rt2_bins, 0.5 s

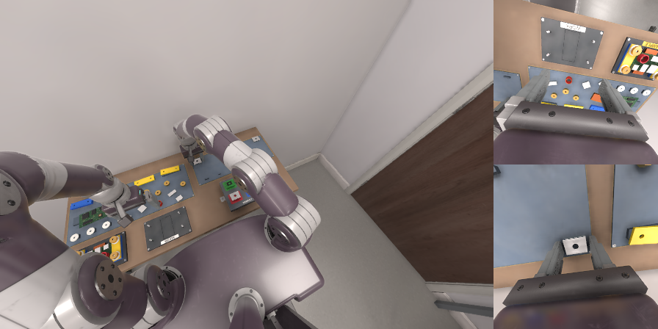R 569 -11 18, 0 0 -100, 1 100 0, 50. L 332 220 164, 0 0 -100, 0 100 0, 94. Base. Camera 6 -29 744, 49 -24 -84, -43 -90 0

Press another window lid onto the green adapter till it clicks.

0 128 128 128 128 128 128 179 128 128 128 128 128 128 0 128 128 128
